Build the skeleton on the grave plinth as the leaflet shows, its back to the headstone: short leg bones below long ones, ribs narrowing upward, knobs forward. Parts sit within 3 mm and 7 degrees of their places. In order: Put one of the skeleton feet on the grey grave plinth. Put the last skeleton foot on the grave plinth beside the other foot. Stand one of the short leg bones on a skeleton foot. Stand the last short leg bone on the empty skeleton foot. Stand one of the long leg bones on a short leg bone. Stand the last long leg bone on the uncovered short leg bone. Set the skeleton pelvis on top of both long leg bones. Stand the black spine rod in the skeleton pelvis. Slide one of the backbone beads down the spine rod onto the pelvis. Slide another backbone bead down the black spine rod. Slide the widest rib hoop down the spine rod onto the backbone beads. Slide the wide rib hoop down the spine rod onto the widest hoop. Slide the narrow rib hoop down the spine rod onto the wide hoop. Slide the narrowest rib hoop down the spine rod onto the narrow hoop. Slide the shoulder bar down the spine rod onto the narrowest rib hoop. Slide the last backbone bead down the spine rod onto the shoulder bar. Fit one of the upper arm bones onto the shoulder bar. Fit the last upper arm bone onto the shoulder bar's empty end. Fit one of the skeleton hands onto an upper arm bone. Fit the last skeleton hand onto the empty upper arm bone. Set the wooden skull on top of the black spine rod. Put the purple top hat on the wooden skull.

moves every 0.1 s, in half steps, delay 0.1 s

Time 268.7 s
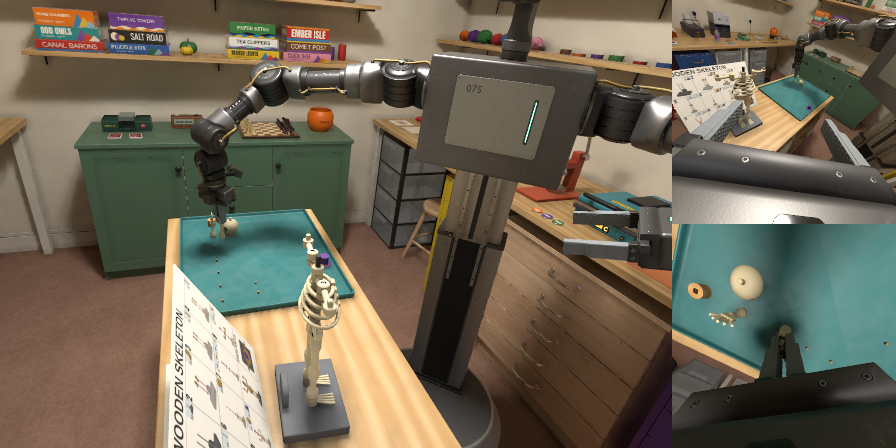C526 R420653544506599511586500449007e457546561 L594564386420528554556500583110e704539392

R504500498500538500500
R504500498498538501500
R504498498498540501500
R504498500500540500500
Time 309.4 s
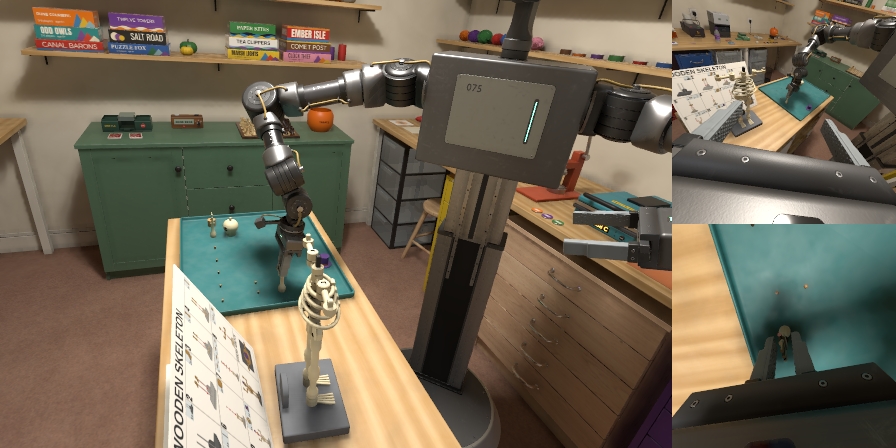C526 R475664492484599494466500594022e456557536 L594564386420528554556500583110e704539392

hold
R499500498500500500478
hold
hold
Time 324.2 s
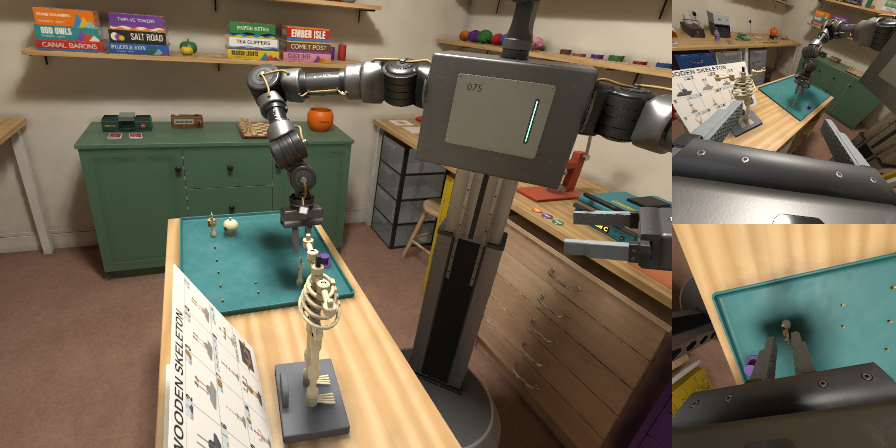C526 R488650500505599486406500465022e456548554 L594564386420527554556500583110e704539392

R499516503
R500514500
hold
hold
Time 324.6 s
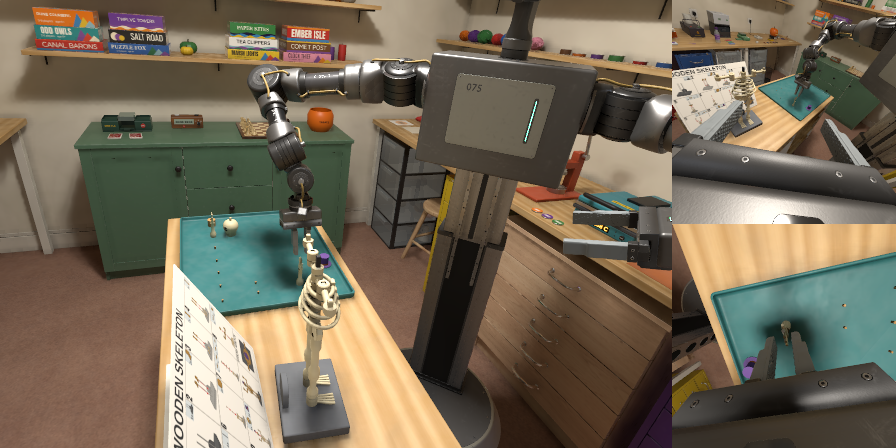C526 R487652501506599484406500465022e456548556 L594564386420528554556500583110e704539392

R500500500
hold
hold
hold
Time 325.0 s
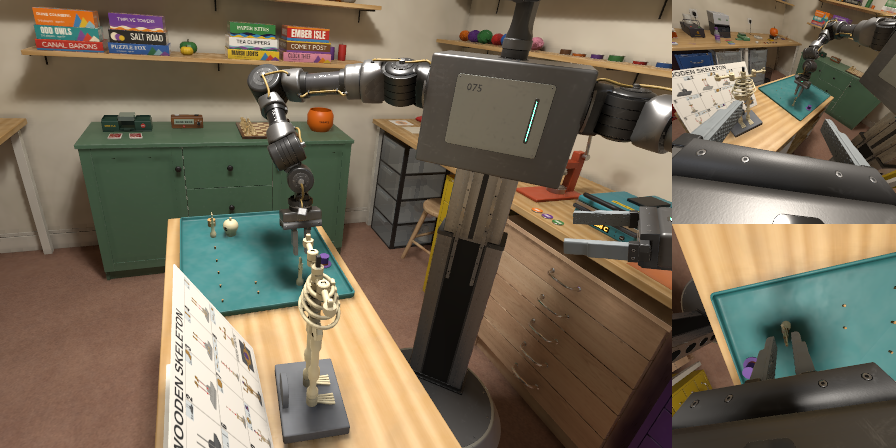C526 R487652501506599484406500465022e456548556 L594564386420528554556500583110e704539392

R502502499495500498500
R502506499489500496500
R501520502488500497500
R498534501488500497500
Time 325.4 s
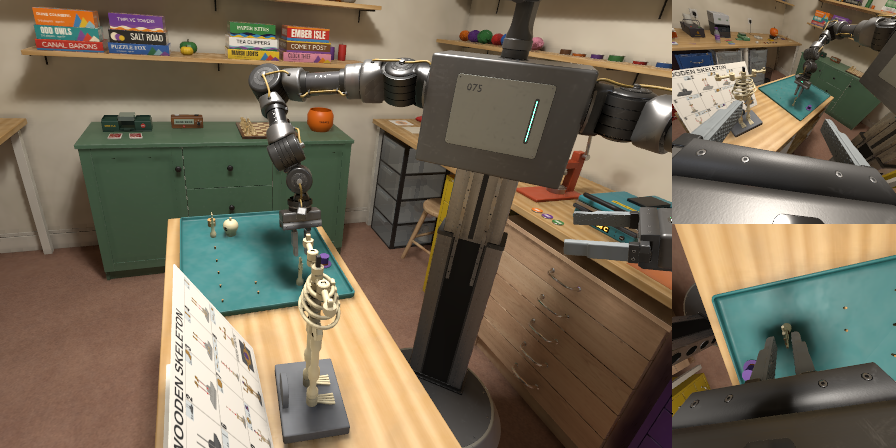C526 R488653500508598480406500465022e457548558 L594564386420527554556500583110e704539392

R498544501
R500546500
R502538499
R500524500
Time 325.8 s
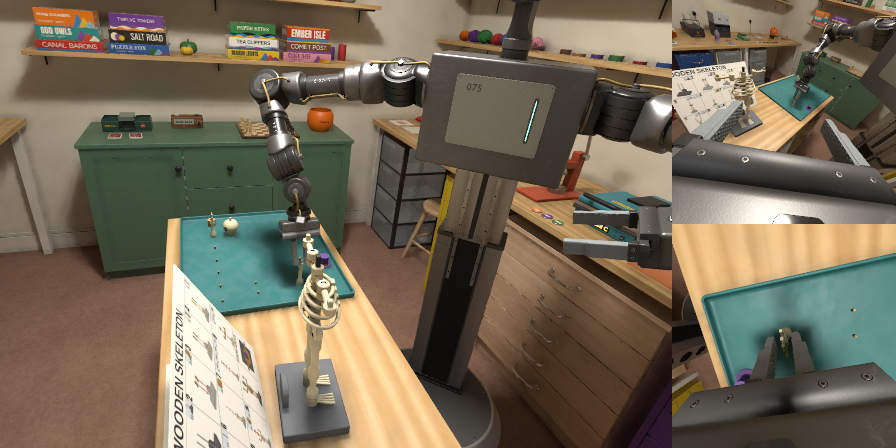C526 R487662501509597476406500465022e457551558 L594564386420528554556500583110e704539392

R500510500
hold
hold
R500500500498502501478
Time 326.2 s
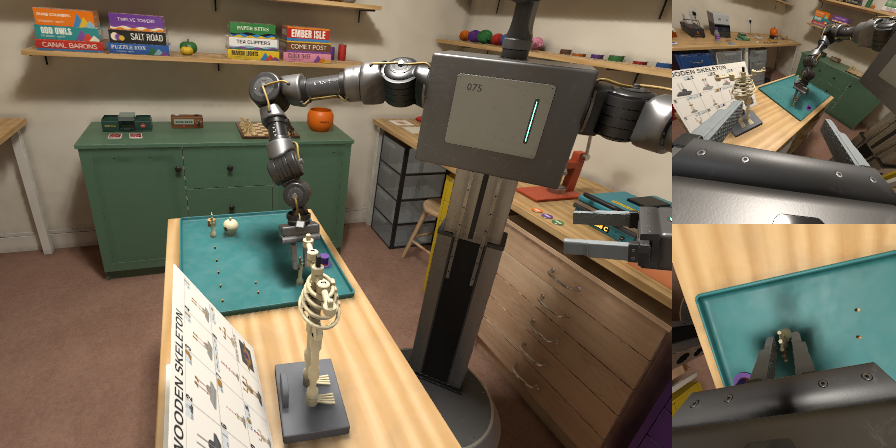C526 R487664501509597476406500465022e457553557 L594564386420528554556500583110e704539392

hold
R500500500500500500500
hold
hold
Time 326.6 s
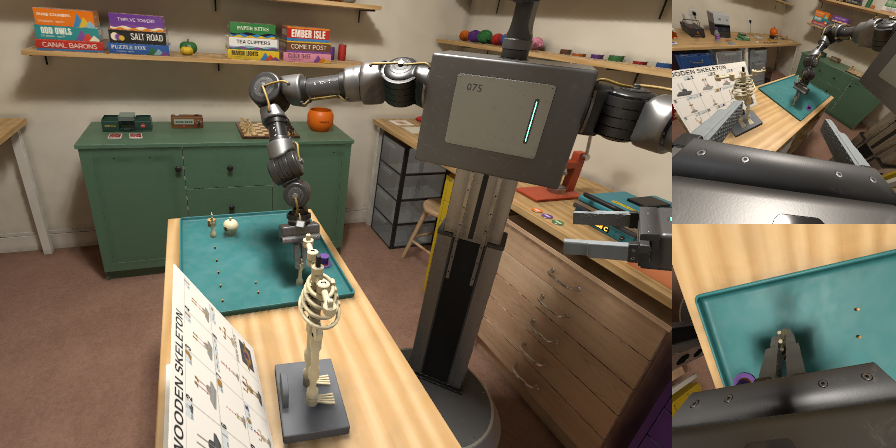C526 R487664501509597475406500465007e457553557 L594564386420528554556500583110e704539392

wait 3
R500474500
R501450497
R500440489
R497444473
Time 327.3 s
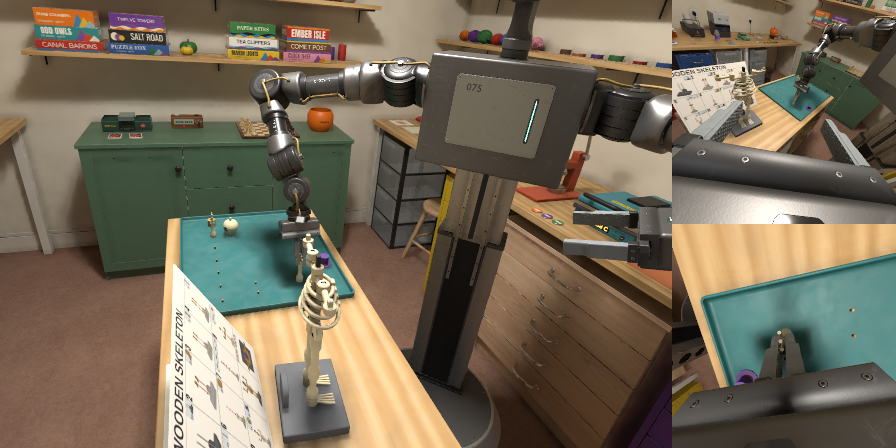C526 R487659500509596475406499465007e457550559 L594564386420528554556500583110e704539392

R493440446
R492434425502502499500e486482449
R489428413e486482434
R487424409
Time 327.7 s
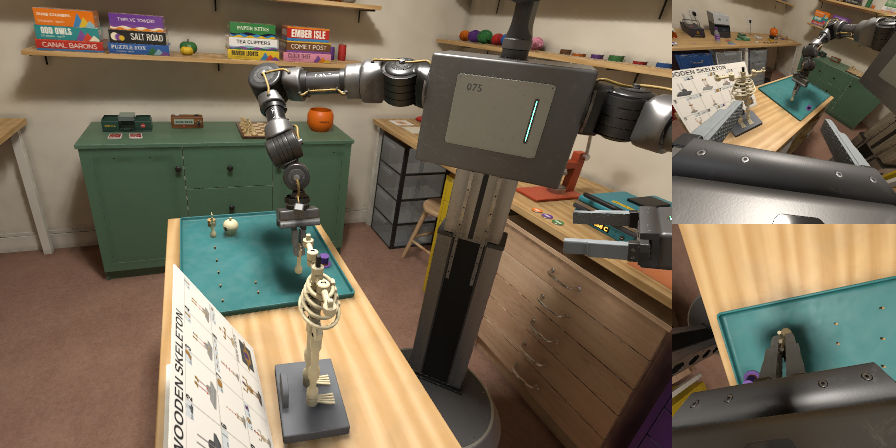C526 R486647491509596475406500466007e456547555 L594564386420528554556500583110e704539392

R489428413503502501500
R492426414
R491428412
R490430410
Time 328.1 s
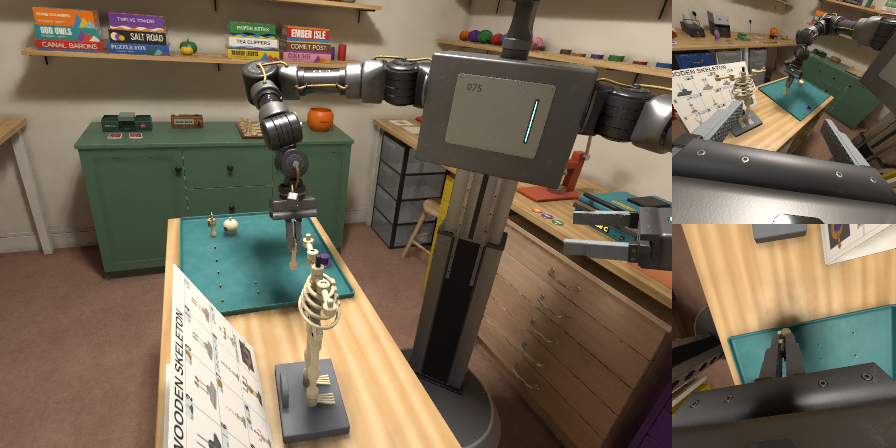C526 R484631472508597476406500467007e453543541 L594564386420528554556500583110e704539392

R491432407501502502500
R493432407
R496436403500502500500e511462412 Le500502500
R496440403500502500500
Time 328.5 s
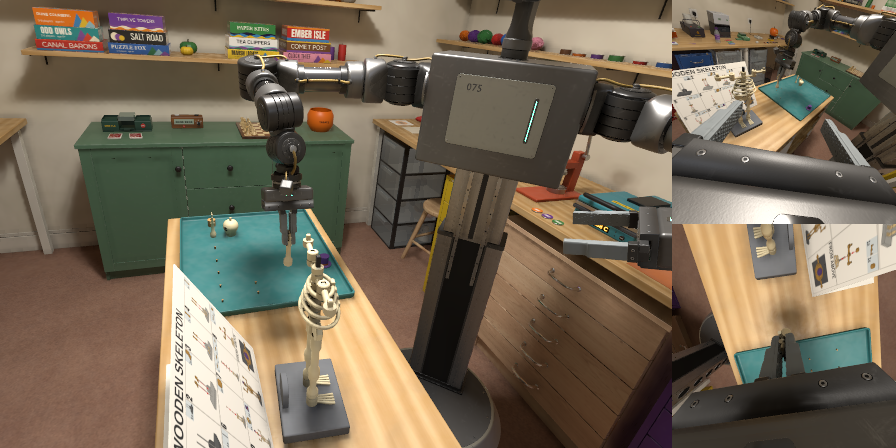C526 R482617454508597477405500468007e454537524 L594564386420528554556500583110e704539392

R497442401501502502500
R498448398501502502500e532452405
R499452395e537448407
R502456394500502500500e542458409
